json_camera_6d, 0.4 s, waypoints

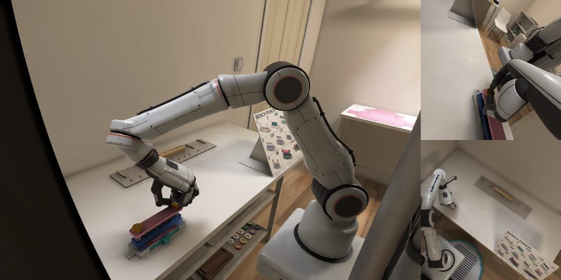R -111 212 799, -7 91 41, 98 -1 20, 9, tips 24 45 154, 25 87 156, 9 64 89, -14 61 79, -31 59 72. Base. Camera 1406, 7 -91 -41
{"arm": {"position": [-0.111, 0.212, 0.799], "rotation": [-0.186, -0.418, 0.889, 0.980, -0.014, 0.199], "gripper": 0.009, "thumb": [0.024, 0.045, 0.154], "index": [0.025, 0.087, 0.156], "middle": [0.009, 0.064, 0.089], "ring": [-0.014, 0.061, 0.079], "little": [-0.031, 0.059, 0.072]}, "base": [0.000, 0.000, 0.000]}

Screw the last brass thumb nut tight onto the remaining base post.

{"arm": {"position": [-0.113, 0.213, 0.800], "rotation": [0.362, -0.351, 0.863, 0.929, 0.205, -0.307], "gripper": 0.000, "thumb": [0.025, 0.055, 0.151], "index": [0.027, 0.076, 0.152], "middle": [0.009, 0.064, 0.089], "ring": [-0.014, 0.061, 0.080], "little": [-0.031, 0.059, 0.072]}, "base": [0.000, 0.000, 0.000]}
